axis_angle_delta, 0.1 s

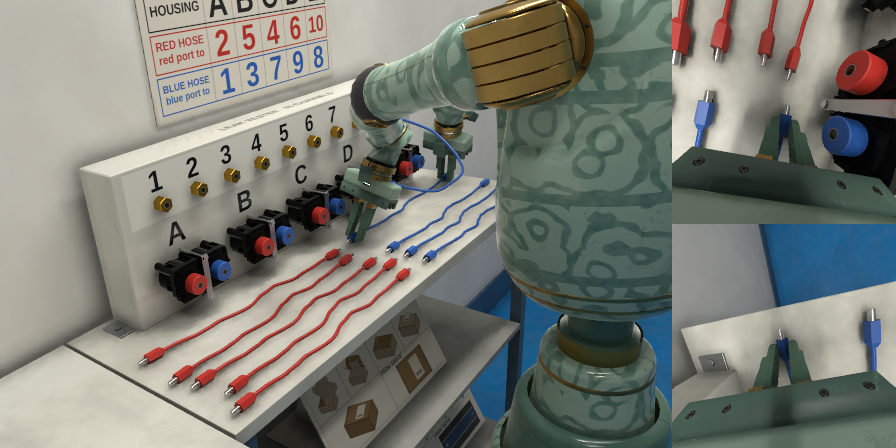R 507 -443 16, 16 -19 -97, -99 -2 -16, 15. L 498 -41 18, 20 35 -92, 97 2 22, 14. Base. Camera -215 914 554, 57 -72 -40, -80 -60 -6

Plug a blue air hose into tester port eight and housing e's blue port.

right position: -0.1 0.0 0.0; rotation: 0.44 0.45 0.78 0.1; gripper: 0.0
left position: -0.1 0.0 0.0; rotation: -0.91 0.42 -0.02 0.2; gripper: 0.0
base: 0.0 0.0 0.0
